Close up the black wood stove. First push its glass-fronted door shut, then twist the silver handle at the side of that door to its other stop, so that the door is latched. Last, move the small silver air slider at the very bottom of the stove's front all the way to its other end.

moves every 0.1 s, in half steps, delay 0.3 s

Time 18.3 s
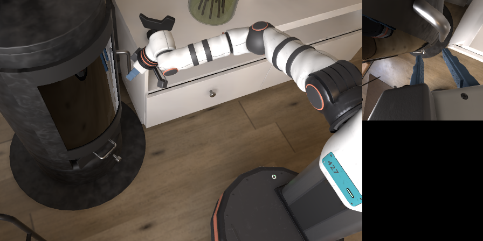C560 R479735418452587510547516587043e571668407

R476510430485514529500
R474506430484514526500
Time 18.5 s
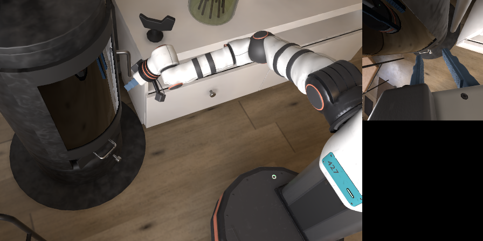C560 R477738410445583509552525582043e574674405

R474504434486514522500
R485502460492508514500
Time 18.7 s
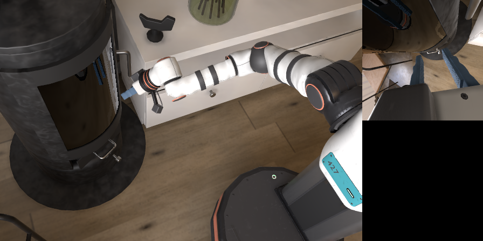C560 R474739400435576508553538576043e577685398

R497500488
hold
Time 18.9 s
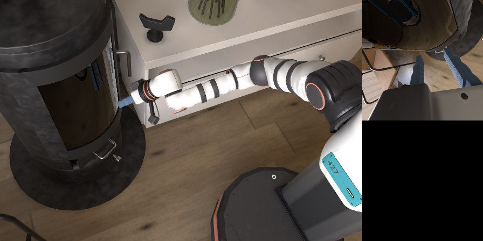C560 R471740393429570508554547570046e577691392

hold
hold
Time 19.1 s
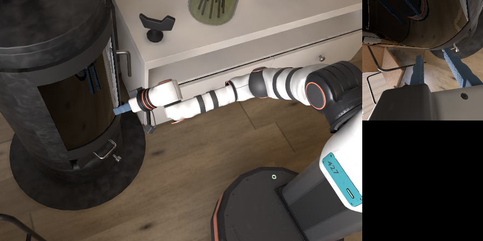C560 R470740390427568508554550568046e577692390

hold
hold
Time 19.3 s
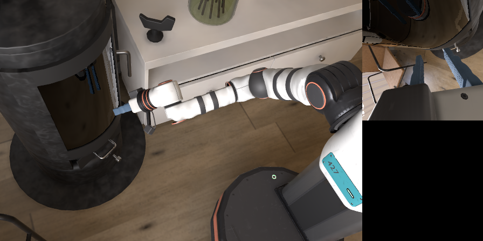C560 R470740390426567508553551568046e577692390

hold
R501498498
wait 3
R501502498
R501508498e500510500
R501514498e499518502
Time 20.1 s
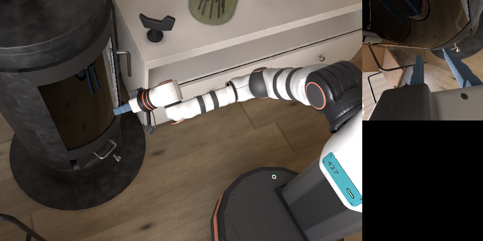C560 R470740389426567508553551568046e577692390

R500520500e499524502
R500526500e500528500
